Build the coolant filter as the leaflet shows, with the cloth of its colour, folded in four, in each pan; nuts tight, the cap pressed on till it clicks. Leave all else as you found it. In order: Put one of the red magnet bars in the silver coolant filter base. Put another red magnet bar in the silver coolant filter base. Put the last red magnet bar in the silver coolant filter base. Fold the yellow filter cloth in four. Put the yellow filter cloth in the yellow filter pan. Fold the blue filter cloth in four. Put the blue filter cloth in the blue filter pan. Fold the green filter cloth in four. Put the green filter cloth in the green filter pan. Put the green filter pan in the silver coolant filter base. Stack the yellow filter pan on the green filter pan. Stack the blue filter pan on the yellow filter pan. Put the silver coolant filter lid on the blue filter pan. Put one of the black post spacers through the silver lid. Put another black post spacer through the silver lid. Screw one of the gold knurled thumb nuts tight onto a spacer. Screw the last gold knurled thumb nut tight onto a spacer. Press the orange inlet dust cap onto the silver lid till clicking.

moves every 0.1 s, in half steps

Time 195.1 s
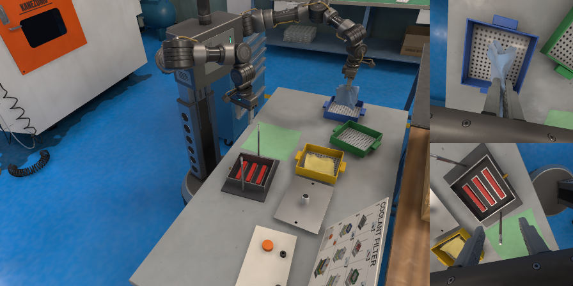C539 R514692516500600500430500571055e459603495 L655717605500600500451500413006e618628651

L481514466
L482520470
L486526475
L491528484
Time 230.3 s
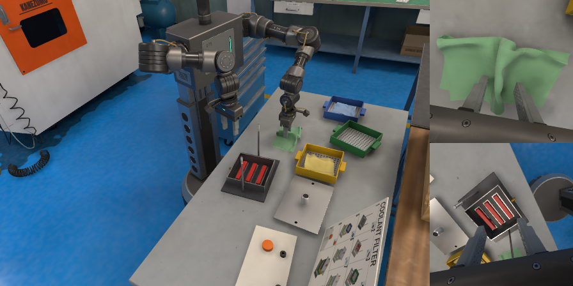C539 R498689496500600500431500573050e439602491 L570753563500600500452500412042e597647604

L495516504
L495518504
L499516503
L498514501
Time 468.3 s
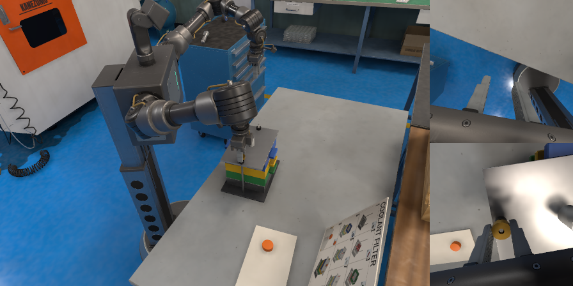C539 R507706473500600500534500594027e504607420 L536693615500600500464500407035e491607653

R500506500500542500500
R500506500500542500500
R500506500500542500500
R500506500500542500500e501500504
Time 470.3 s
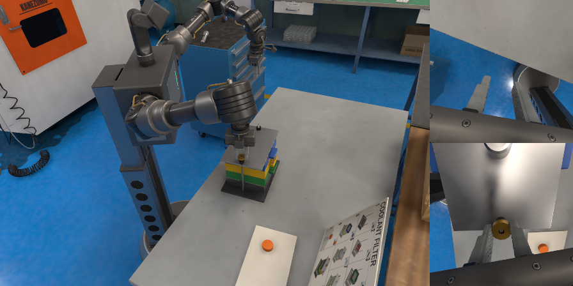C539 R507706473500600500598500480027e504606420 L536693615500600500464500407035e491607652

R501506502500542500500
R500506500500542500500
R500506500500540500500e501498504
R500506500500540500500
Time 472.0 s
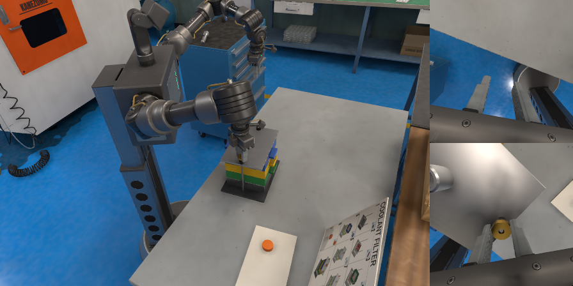C539 R508706473500600500550500413035e504606420 L536693615500600500464500407035e491607652

hold
hold
hold
hold
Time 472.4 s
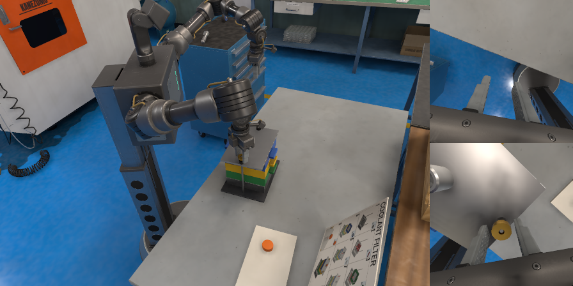C539 R508707473500600500550500413041e504605421 L536693615500600500464500407035e491607653

R500500500
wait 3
R498498501500496500500
R499498498500478500500
R499500498500454500500
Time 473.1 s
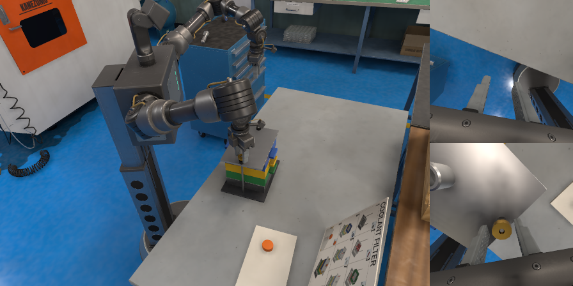C539 R508706473500600500555500417041e504605421 L536693615500600500464500407035e491607652

R500500500500424500500
R500500500500400500500e501500502
R500500500500390500500
R500500500500388500500
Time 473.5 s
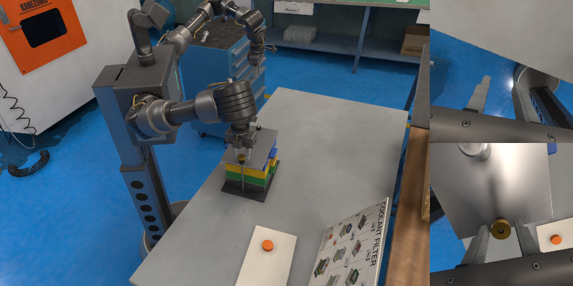C539 R508706473500600500594500467041e504606420 L536693615500600500464500407035e491607652

R500500500500388500500e502502499
R500500500500386500500
R500500500500388500500
R500500500500388500500e499502498
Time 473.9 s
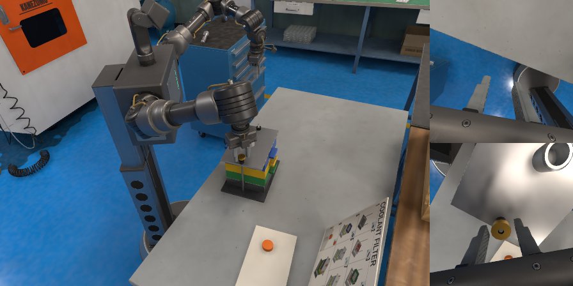C539 R508706473500600500589500546041e504607420 L536693615500600500464500407035e491607653

R500500500500388500500
R498500501500386500500
R498500501502386499500e499500498
R500500500502386499500
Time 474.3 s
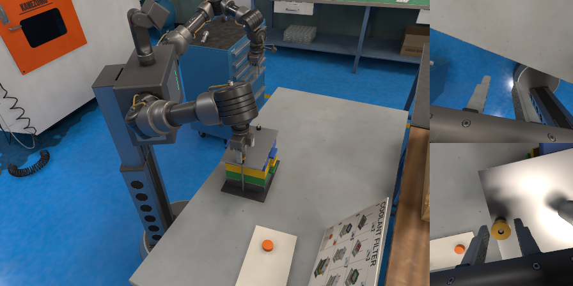C539 R507706473500600500528500596041e504607420 L536693615500600500464500407035e491607653

R499500498500388500500
R499500498500388500500
R500500500500388500500e500502500
R500500500500388500500
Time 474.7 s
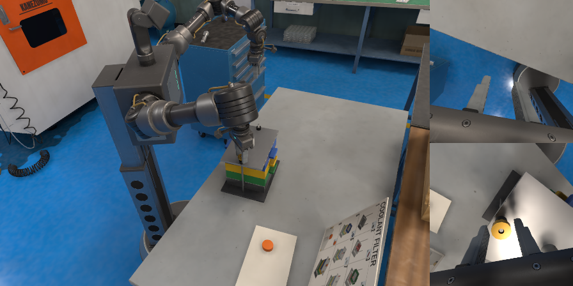C539 R507706473500600500451500587041e504608419 L536693615500600500464500407035e491607653

R500500500500386500500e499496504
R500500500500386500500
R500500500500386500500
R500500500500388500500
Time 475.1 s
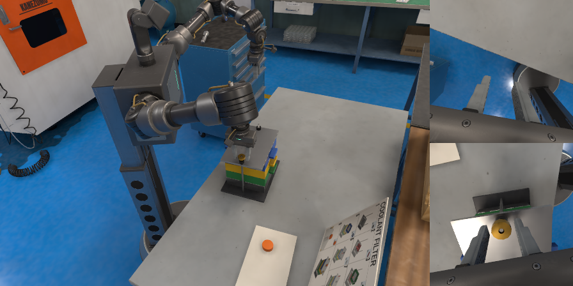C539 R508706473500600500403500524041e504608420 L536693615500600500464500407035e491607653

R500500500500388500500e500498500
R500500500502388499500
R500498500500386500500
R497500499500386500500
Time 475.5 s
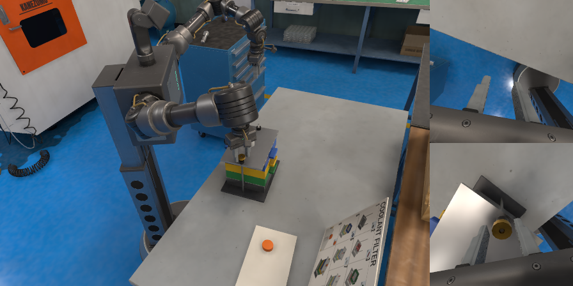C539 R508706473500600500416500446041e504609419 L536693615500600500464500407035e491607653

R500500500500388500500e500500500
R500500500500392500500
R500498500500408500500
R498500501500432500500
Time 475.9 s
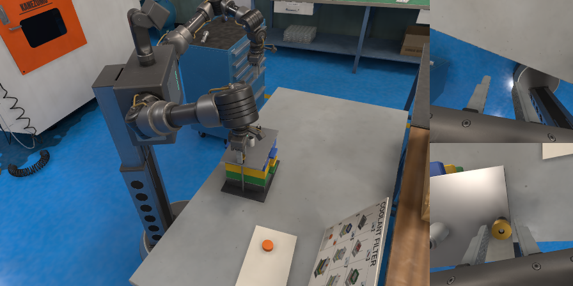C539 R508706473500600500469500405041e504609419 L536693615500600500464500407035e491607653

R500500500500464500500
hold
hold
hold
R500500500500500500460
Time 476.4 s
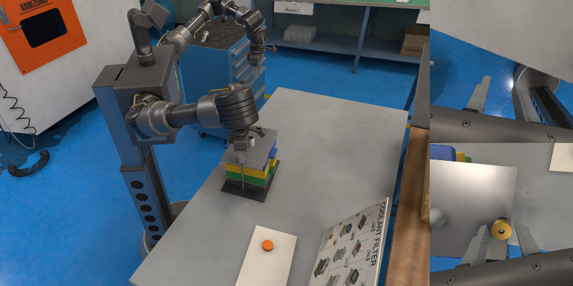C539 R508706473500600500491500400041e505610419 L536693615500600500464500407035e491607653

hold
hold
hold
hold
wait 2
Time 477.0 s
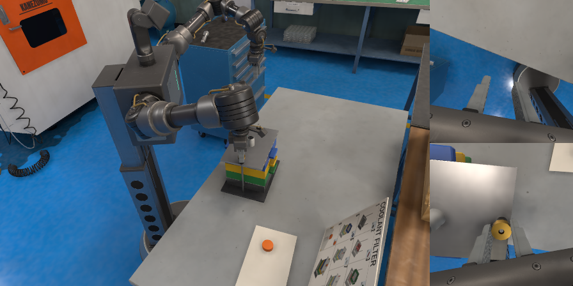C539 R508706473500600500491500400028e505610419 L536693615500600500464500407035e491607653

hold
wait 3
R500502500500504500500
R500502500500522500500e499494504
R500502500500544500500
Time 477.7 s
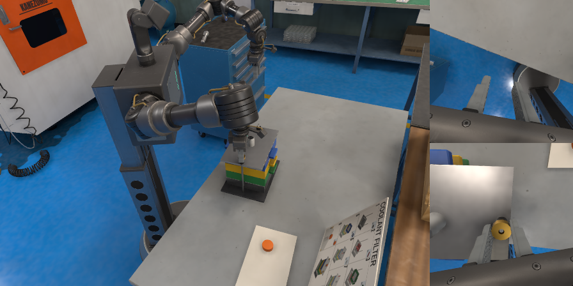C539 R508706473500600500481500402028e504609419 L536693615500600500464500407035e491607653

R500502500500572500500
R500502500500594500500
R500502500500604500500e501498504
R500502500500608500500
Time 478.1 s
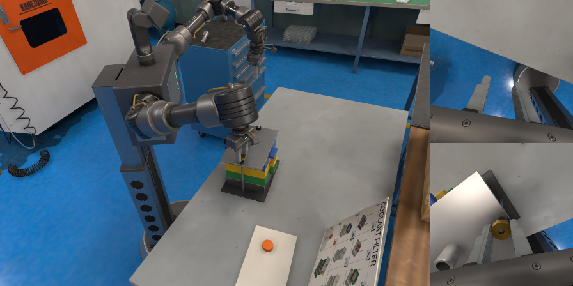C539 R508706473500600500425500434028e504609419 L536693615500600500464500407035e491607652

R500502500500608500500
R500502500500608500500e499498503
R500502500500608500500
R501502502500608500500
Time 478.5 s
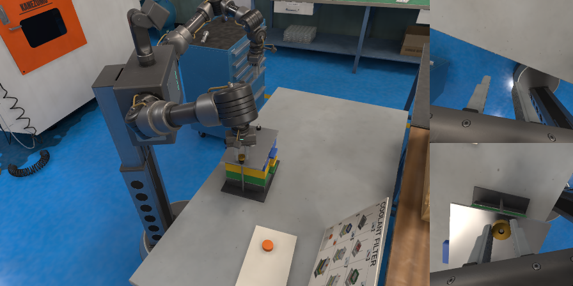C539 R507707473500600500400500505028e504608419 L536693615500600500464500407035e491607653

R501502502500608500500e502498499
R501502502500606500500
R501500502500608500500
R501500502500608500500e500500500
